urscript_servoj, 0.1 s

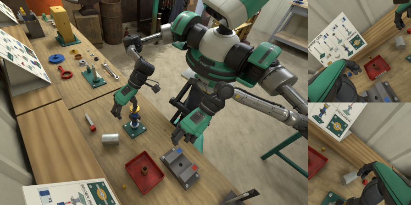R joints 72 37 -66 108 41 -90 66, 531 -91 200, -1 0 -100, 100 -9 -1, 63, tips 21 4 124, 23 83 126, 7 83 125, -10 40 66, -21 39 59. L joints 89 64 -78 129 61 -79 61, 455 167 248, 0 0 -100, -100 8 0, 67, tips 15 -6 124, 24 -87 125, 7 -88 125, -10 -40 66, -21 -39 59. Torso joints 288. Camera 780 274 755, -52 -43 -74, -72 69 10
servoj([1.2507, 0.6457, -1.1548, 1.8803, 0.7154, -1.5729, 1.1513]) # right
rq_move(86) # right
set_thumb([0.021, 0.004, 0.124]) # right
set_index([0.023, 0.083, 0.126]) # right
set_middle([0.007, 0.083, 0.125]) # right
set_ring([-0.010, 0.040, 0.066]) # right
set_little([-0.021, 0.039, 0.059]) # right
servoj([1.5562, 1.1139, -1.3571, 2.2432, 1.0585, -1.3725, 1.0692]) # left
rq_move(77) # left
set_thumb([0.015, -0.006, 0.124]) # left
set_index([0.024, -0.087, 0.125]) # left
set_middle([0.007, -0.088, 0.125]) # left
set_ring([-0.010, -0.040, 0.066]) # left
set_little([-0.021, -0.039, 0.059]) # left
set_torso([0.288])

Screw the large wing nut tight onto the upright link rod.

servoj([1.2491, 0.6557, -1.1518, 1.8711, 0.7155, -1.5597, 1.1366]) # right
rq_move(129) # right
set_thumb([0.009, 0.026, 0.122]) # right
set_middle([0.006, 0.082, 0.125]) # right
set_ring([-0.010, 0.040, 0.065]) # right
servoj([1.5566, 1.1044, -1.3587, 2.2355, 1.0569, -1.3752, 1.0695]) # left
rq_move(76) # left
set_thumb([0.015, -0.005, 0.124]) # left
set_index([0.024, -0.088, 0.125]) # left
set_middle([0.007, -0.089, 0.126]) # left
